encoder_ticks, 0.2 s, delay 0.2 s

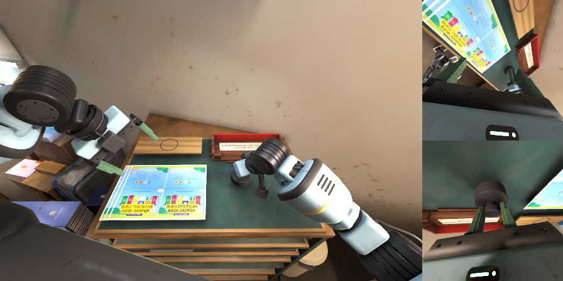R joints 66 14 -60 96 38 -83 28, 524 11 940, 40 28 -87, -58 81 -1, 33. L joints 72 74 -38 138 88 -88 -61, 369 285 1117, 36 -21 -91, 78 -47 42, 110. Torso joints 490. Base. Head 15 41. Camera 132 22 1422, 73 19 -66, 26 -97 0
2796,2206,1366,3137,2486,1101,2366,33,2870,2895,1614,3620,3046,1041,1353,110,490,0,0,2048,2217,2518

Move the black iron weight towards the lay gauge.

2782,2187,1359,3068,2448,1149,2375,0,2869,2897,1614,3621,3046,1043,1353,110,490,0,0,2048,2216,2517
